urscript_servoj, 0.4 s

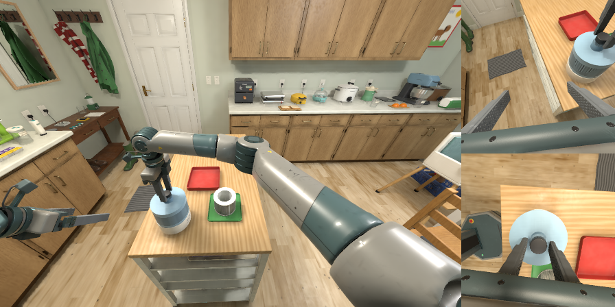R joints 84 -4 -83 70 -99 95 1, 626 136 194, 0 0 -100, 95 -30 0, 48. L joints 40 79 -43 127 -114 58 25, 571 388 220, 57 -24 -79, -38 -92 0, 128. Torso joints 822. Base. Camera 141 -18 704, 79 -20 -58, -25 -97 0
servoj([1.4576, -0.0669, -1.4509, 1.2201, -1.7211, 1.6500, 0.0108]) # right
rq_move(160) # right
servoj([0.6985, 1.3819, -0.7534, 2.2145, -1.9886, 1.0060, 0.4436]) # left
rq_move(0) # left
set_torso([0.822])
set_base([0.000, 0.000, 0.0000])

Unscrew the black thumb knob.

servoj([1.4359, -0.0666, -1.4028, 1.2313, -1.7620, 1.6842, 1.0006]) # right
servoj([0.7077, 1.3823, -0.7487, 2.2160, -1.9780, 1.0164, 0.4414]) # left
set_torso([0.817])
set_base([0.000, 0.000, 0.0001])
